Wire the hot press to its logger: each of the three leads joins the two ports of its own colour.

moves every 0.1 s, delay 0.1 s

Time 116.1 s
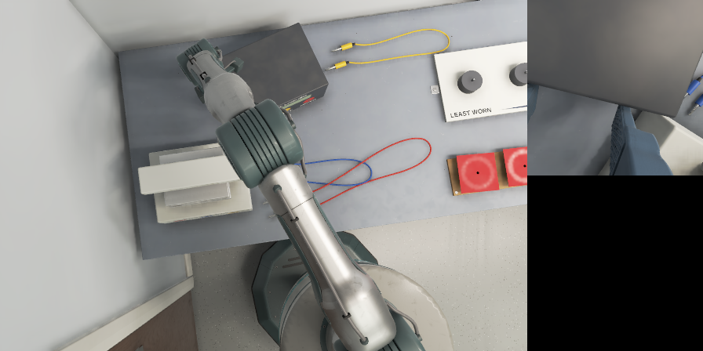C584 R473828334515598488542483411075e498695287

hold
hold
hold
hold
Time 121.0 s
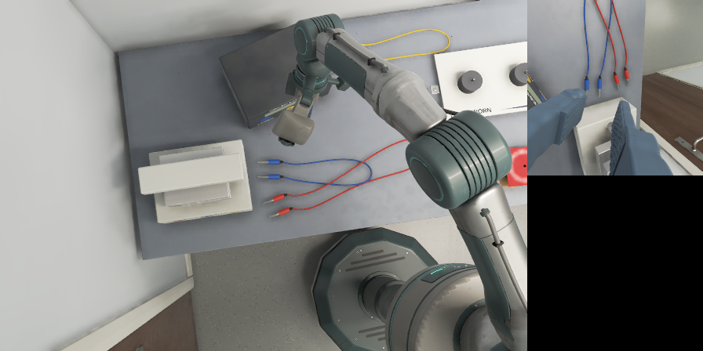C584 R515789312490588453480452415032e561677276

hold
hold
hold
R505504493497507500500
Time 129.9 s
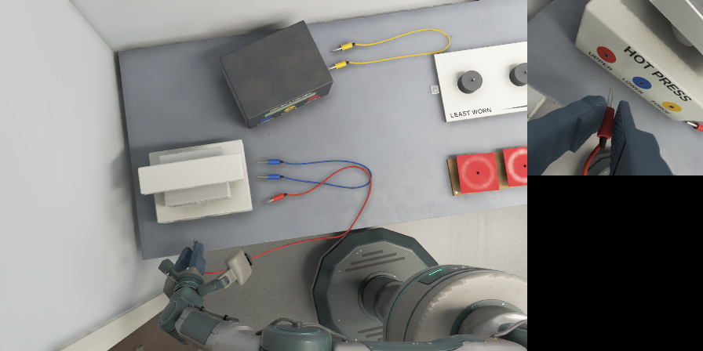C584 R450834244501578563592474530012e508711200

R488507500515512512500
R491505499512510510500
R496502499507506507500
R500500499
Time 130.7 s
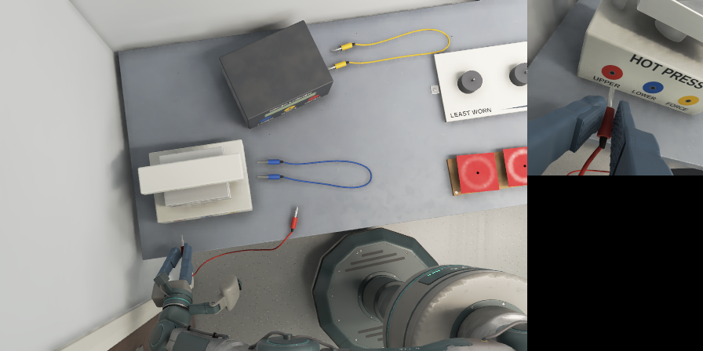C584 R445837244501564577599486510012e507725195

hold
R500503508
R498508515500501500500
R498510519
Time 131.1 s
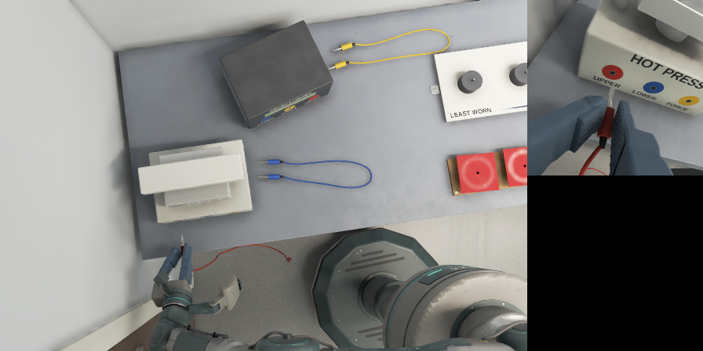C584 R444838246502564577599486509012e507728198

R498507515500501500500
R499502512
R500500508
R500498507
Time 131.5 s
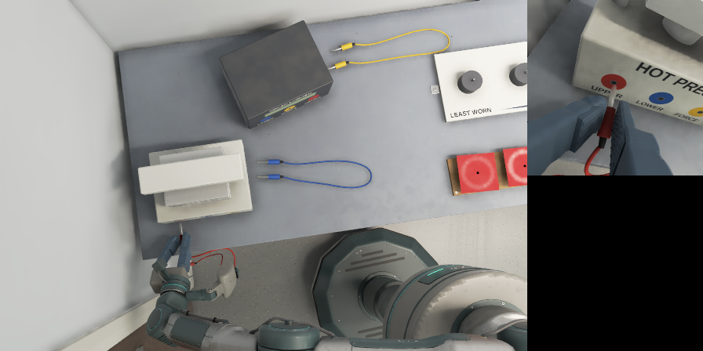C584 R443841252503564577599486508012e508732200

R501498507
R501497506
hold
hold
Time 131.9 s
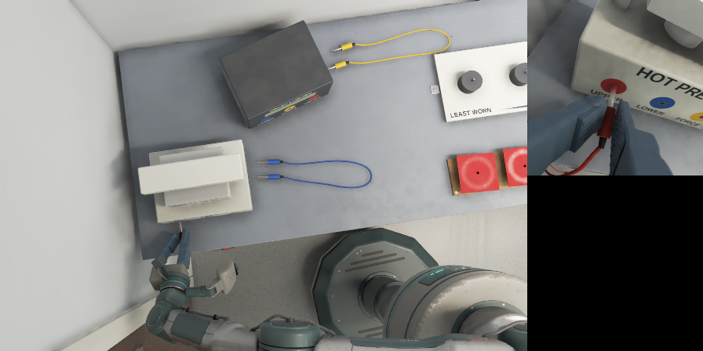C584 R443841253503564576599485508012e508732202

hold
R501498498494500500500
R502499492487500499500
R502499494487500499500
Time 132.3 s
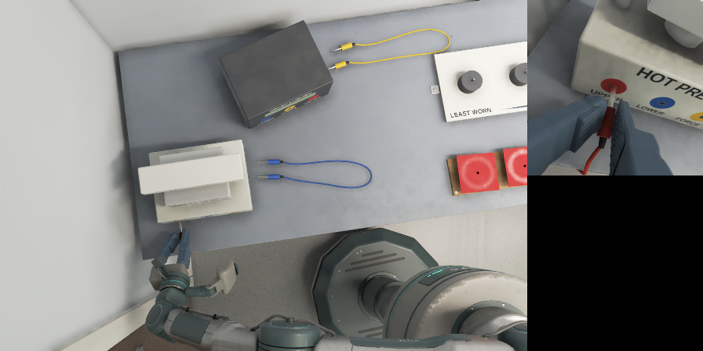C584 R443841253503566575599486509012e508730202

R502499500493500499500
R501498506
R500498508
hold
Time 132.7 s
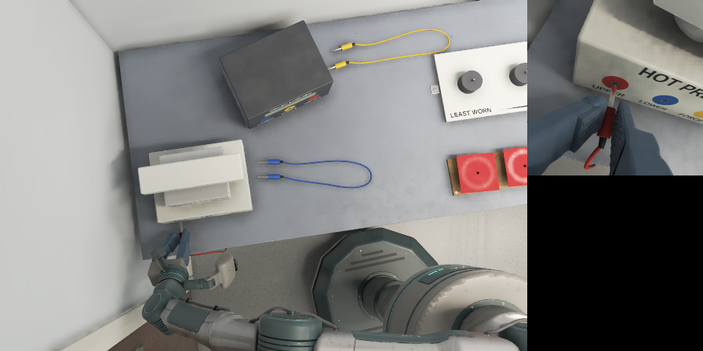C584 R443842253504575566598485511012e507726205

R501498502
hold
hold
hold
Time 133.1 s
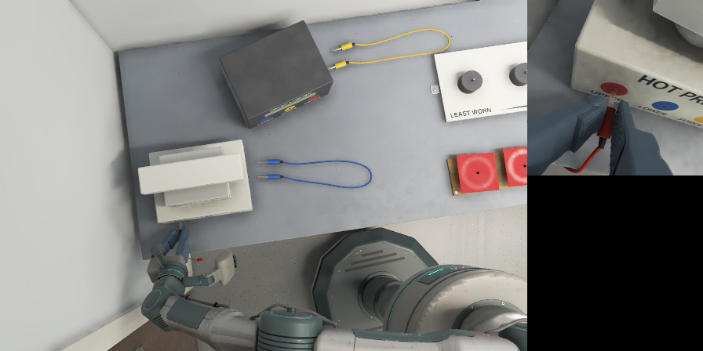C584 R443842255504575566598485510012e508726206

hold
R502498499
hold
hold
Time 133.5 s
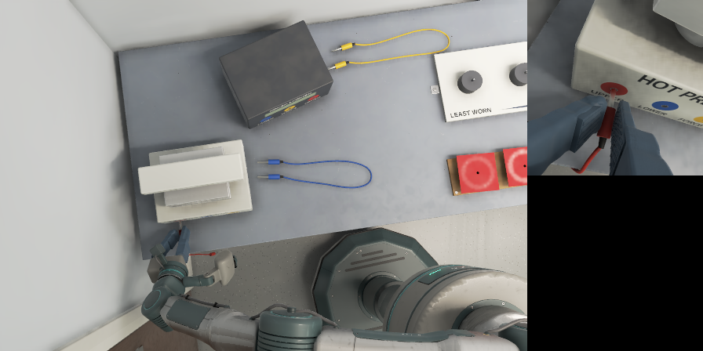C584 R443842255504575567598485511012e508726206

R501498506
R500498511
R500498510
R501498505
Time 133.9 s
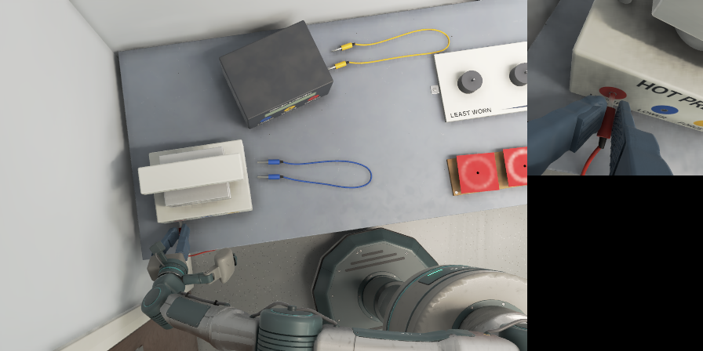C584 R443842257504575566598485511012e508726207

hold
hold
R502498500
R502498499501500500510
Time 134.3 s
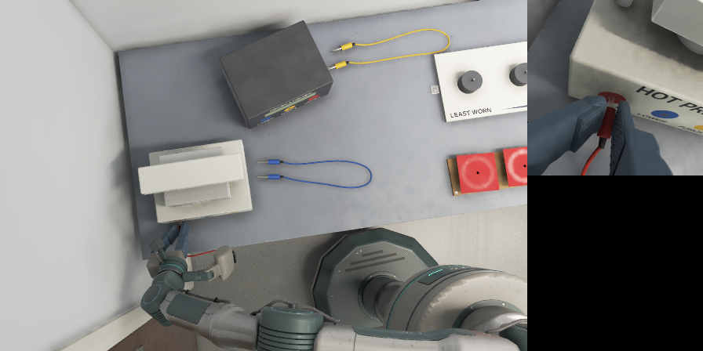C584 R442842258504575566598485511012e508726208

R502498499501500500507
hold
hold
R502499498
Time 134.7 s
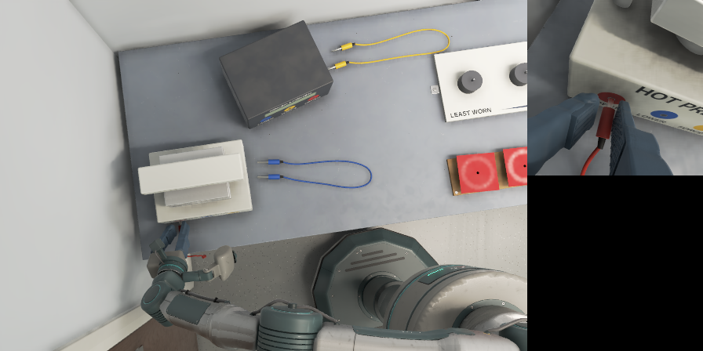C584 R443841258504574567598485510019e508727208

R503501496504500501500
R504504493508499501500
R504507490511499502500
R504506490510499502500
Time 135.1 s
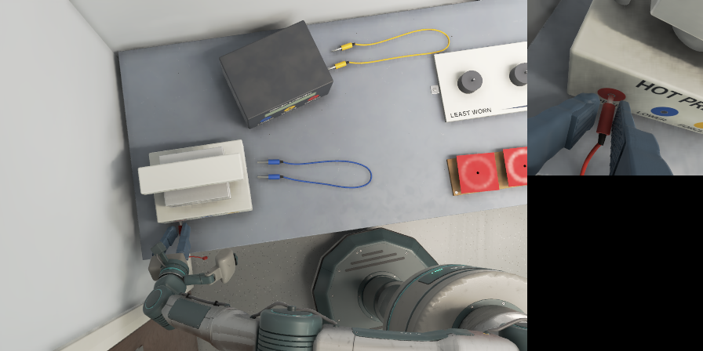C584 R443843257503571570598485510019e508729206

R503503494507499501500
hold
hold
hold
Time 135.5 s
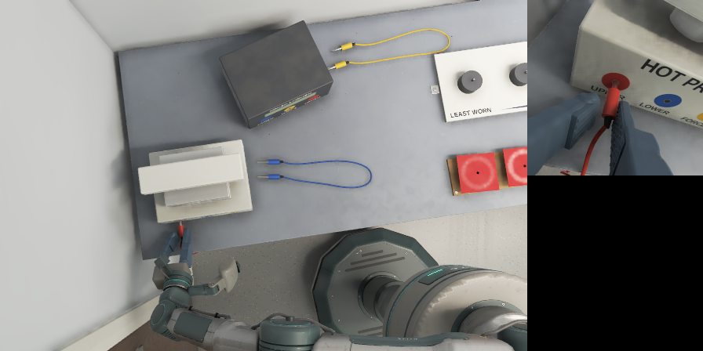C584 R444845254502563577598486510019e508734201

R502499499500500500482
hold
R502498499
hold
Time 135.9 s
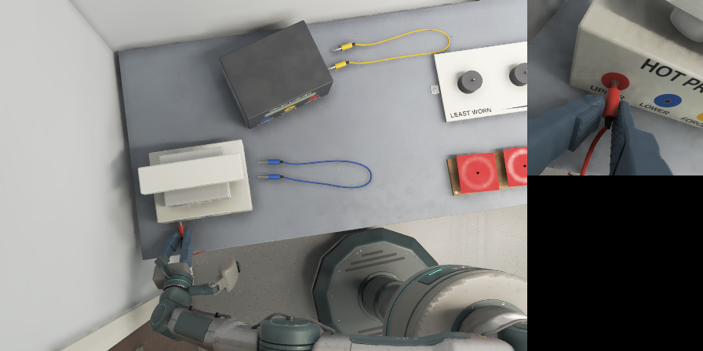C584 R444845254502563577598486510013e508734201

hold
hold
hold
hold
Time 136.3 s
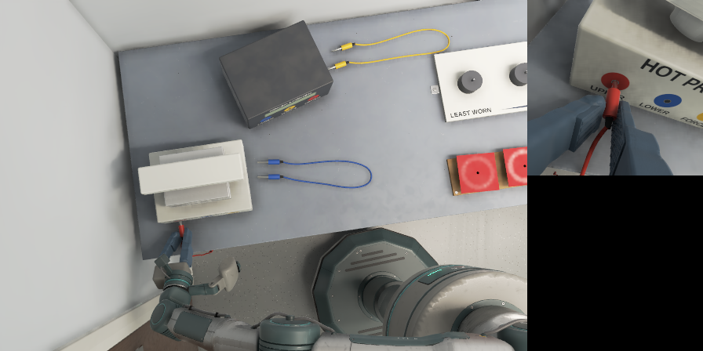C584 R444845254502564577598486510013e508734201

hold
hold
R501498505
R501498510
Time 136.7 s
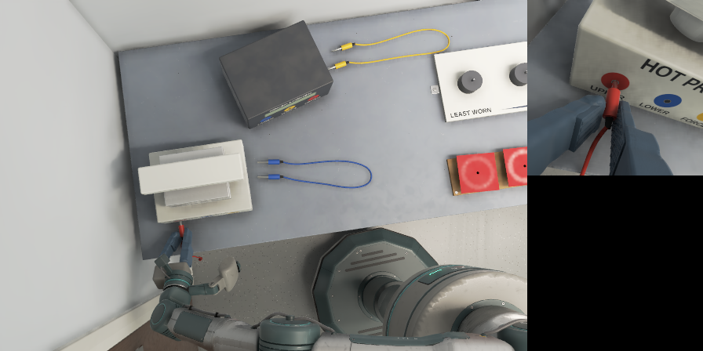C584 R444845254502564577598485510013e508734202

R500498515
R500498517
R501499514
R501499509
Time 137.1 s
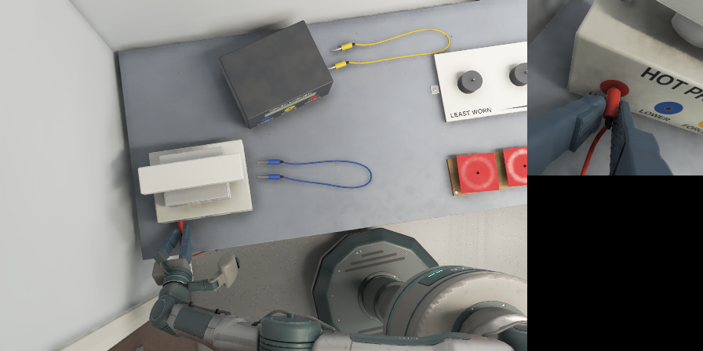C584 R443845257501564577598485511013e508734204

hold
hold
hold
hold
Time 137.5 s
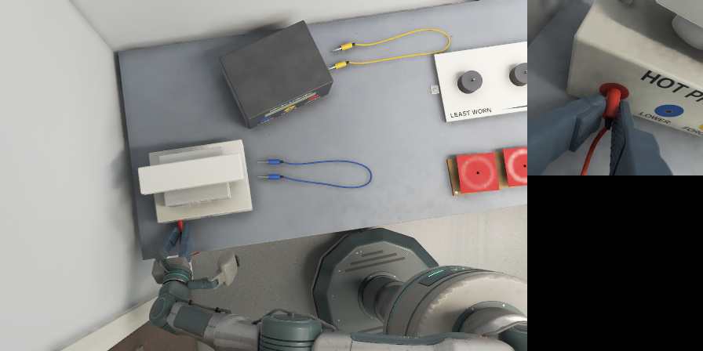C584 R443845257501564577598485511013e508735204

hold
hold
hold
hold
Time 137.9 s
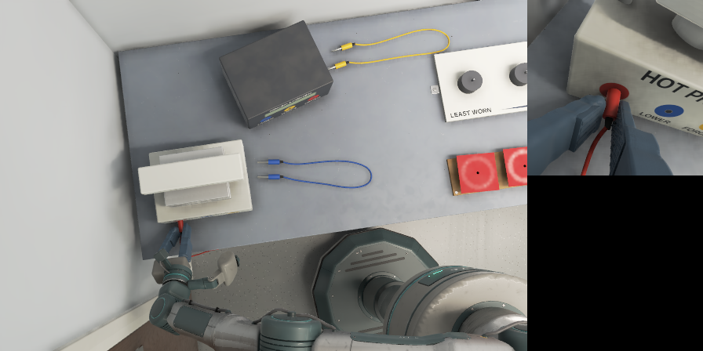C584 R443845257501564577598485511013e508735204

hold
hold
hold
R503499503
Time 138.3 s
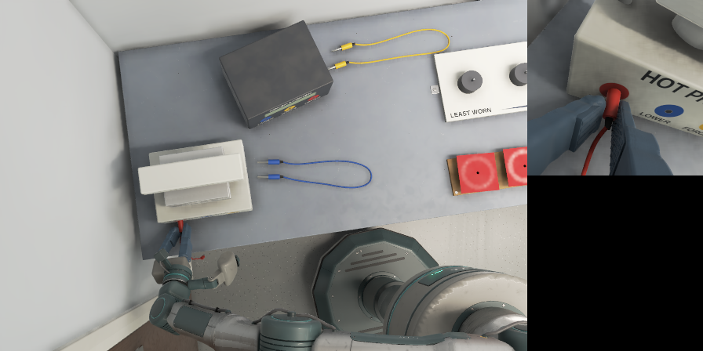C584 R443845257501564577598485511013e508735204

R503499498
R504499497
hold
hold
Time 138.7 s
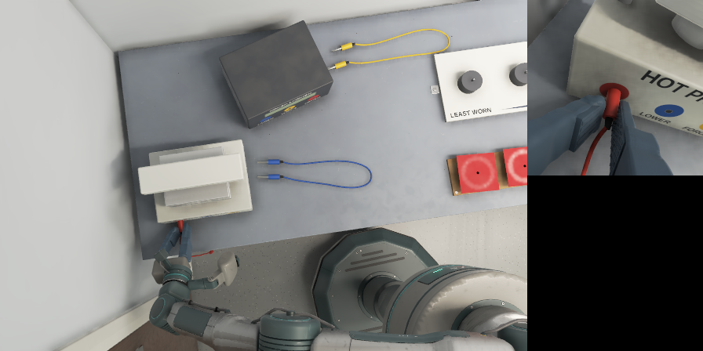C584 R443845257501564577598486510013e508734203

hold
hold
hold
hold
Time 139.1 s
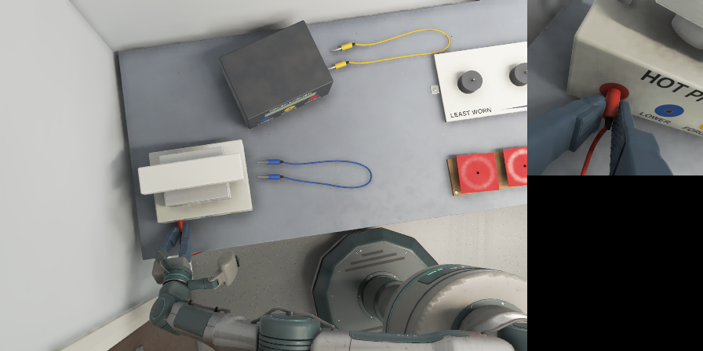C584 R443845257501563577598486510013e508734203

hold
hold
hold
hold
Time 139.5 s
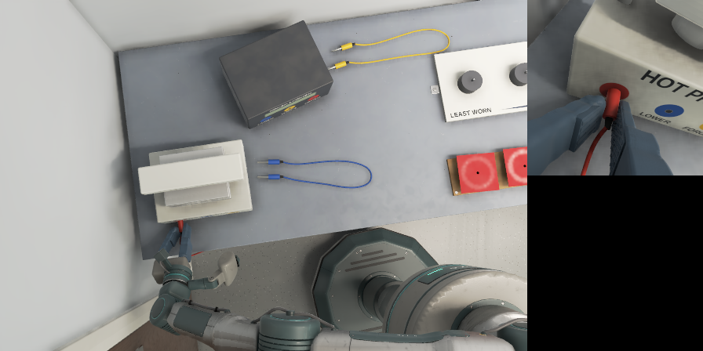C584 R443845257501563577598486510013e508734203

hold
hold
hold
hold
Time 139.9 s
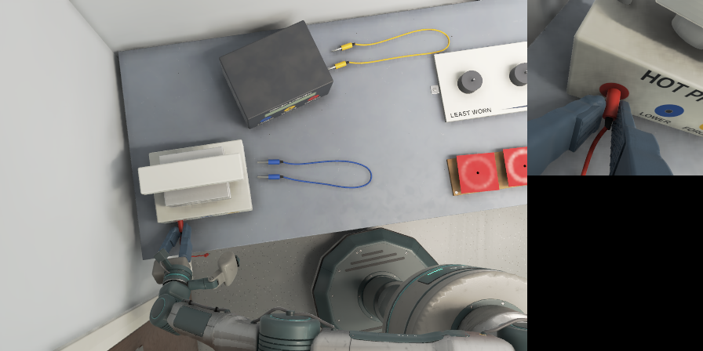C584 R443845257501563577598486510013e508734203

hold
hold
hold
hold
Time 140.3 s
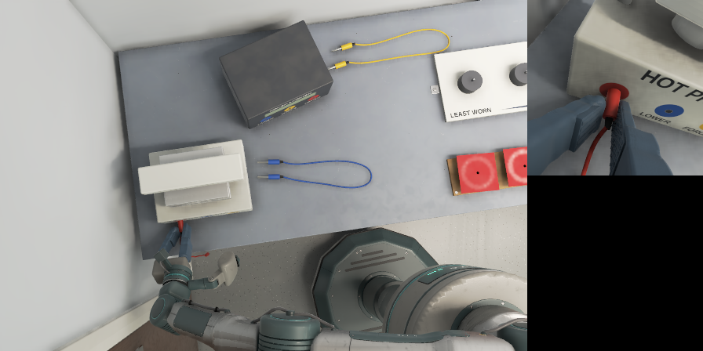C584 R443845257501563577598486510013e508734203

hold
hold
hold
hold
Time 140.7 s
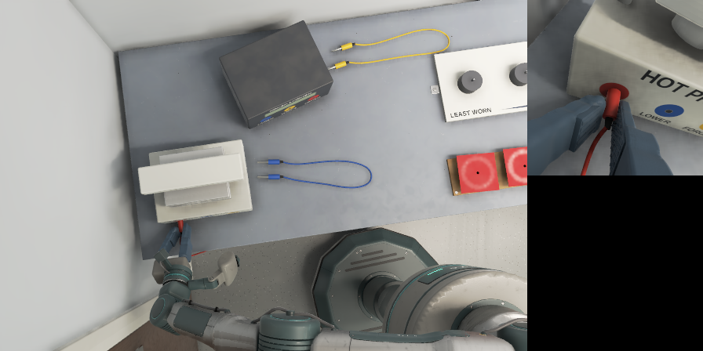C584 R443845257501563577598486510013e508734203

hold
hold
hold
hold
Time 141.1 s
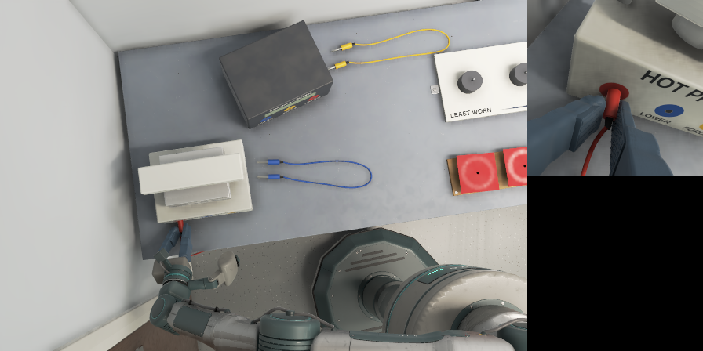C584 R443845257501563577598486510013e508734203

hold
hold
hold
hold
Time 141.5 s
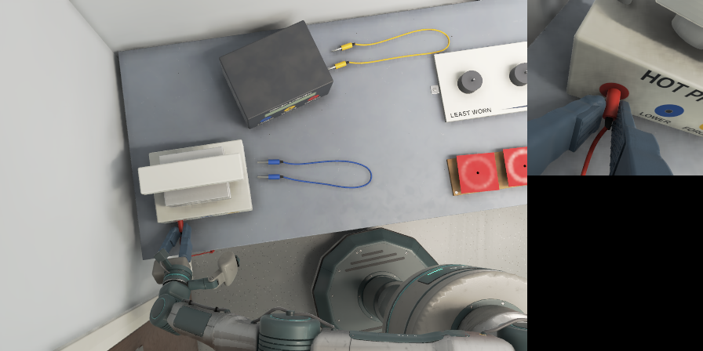C584 R443845257501563577598486510013e508734203

hold
hold
hold
hold
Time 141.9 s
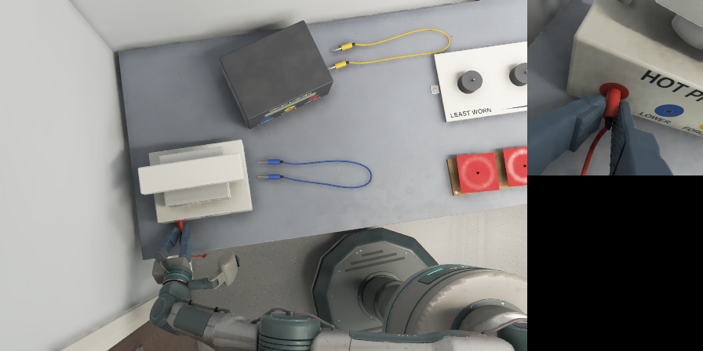C584 R443845257501563577598486510013e508734203

hold
hold
hold
hold
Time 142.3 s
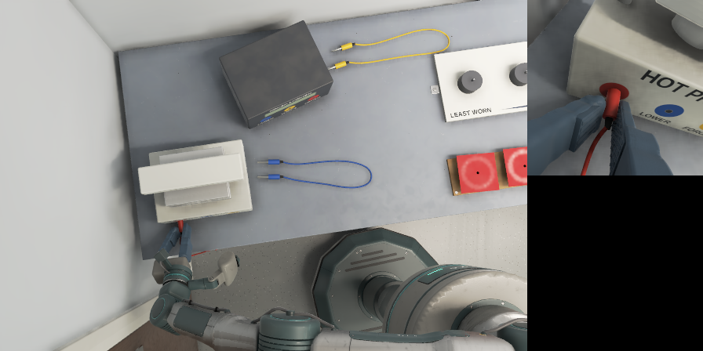C584 R443845257501563577598486510013e508734203

hold
hold
hold
hold
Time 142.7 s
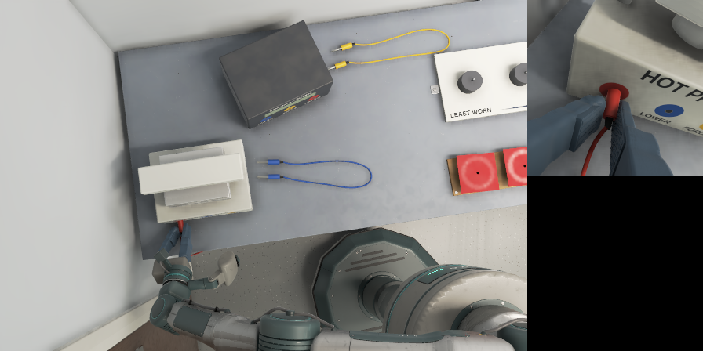C584 R443845257501563577598486510013e508734203

hold
hold
hold
hold
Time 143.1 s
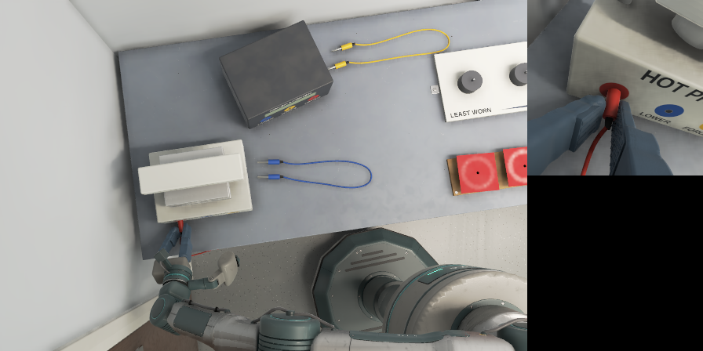C584 R443845257501563577598486510013e508734203

hold
hold
R504498497500501500510
hold
